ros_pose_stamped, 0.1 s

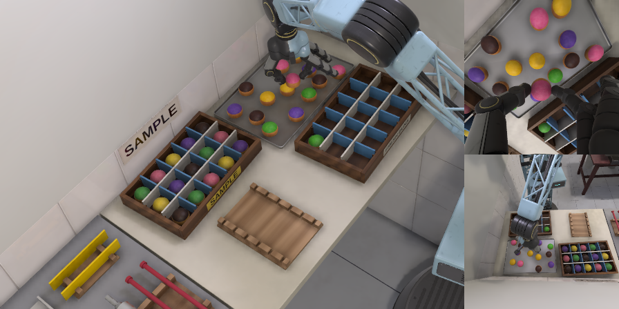R 729 -178 116, 1 -9 -100, -79 -61 5, 38, tips 0 -32 176, 30 113 167, 0 29 177, -30 116 164. Base. Camera 39 1065 1508, 39 -51 -77, -87 -48 -13
pose: {position: {x: 0.7291, y: -0.1782, z: 0.1164}, orientation: {x: 0.897, y: -0.441, z: 0.024, w: 0.038}}
gripper: {position: 0.0376}
thumb: {thumb_x: 0.0000, thumb_y: -0.0321, thumb_z: 0.1756}
index: {index_x: 0.0303, index_y: 0.1127, index_z: 0.1666}
middle: {middle_x: 0.0000, middle_y: 0.0288, middle_z: 0.1774}
ring: {ring_x: -0.0303, ring_y: 0.1165, ring_z: 0.1641}
base: {forward: 0.0000, left: 0.0000, turn_left: 0.000}

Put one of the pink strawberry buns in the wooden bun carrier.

pose: {position: {x: 0.6779, y: -0.1548, z: 0.1162}, orientation: {x: 0.895, y: -0.444, z: 0.002, w: 0.033}}
gripper: {position: 0.0229}
thumb: {thumb_x: 0.0000, thumb_y: -0.0296, thumb_z: 0.1750}
index: {index_x: 0.0303, index_y: 0.1124, index_z: 0.1669}
middle: {middle_x: 0.0000, middle_y: 0.0254, middle_z: 0.1766}
ring: {ring_x: -0.0303, ring_y: 0.1167, ring_z: 0.1641}
